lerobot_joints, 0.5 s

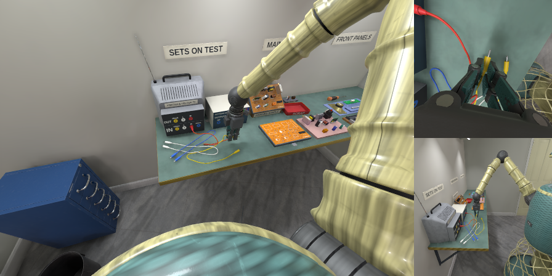R joints 147 29 4 121 -53 -35 128, 619 -342 64, 2 -1 -100, -100 8 -2, 10. Torso joints 543. Camera 127 -27 614, 67 -24 -70, -34 -94 0
{"j1.pos": 147.1, "j2.pos": 29.3, "j3.pos": 4.4, "j4.pos": 120.9, "j5.pos": -52.6, "j6.pos": -35.0, "j7.pos": 128.3, "grip.pos": 9, "t1.pos": 542.8}

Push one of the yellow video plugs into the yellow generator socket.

{"j1.pos": 148.6, "j2.pos": 35.2, "j3.pos": 9.2, "j4.pos": 120.3, "j5.pos": -60.7, "j6.pos": -40.8, "j7.pos": 102.2, "grip.pos": 0, "t1.pos": 542.4}
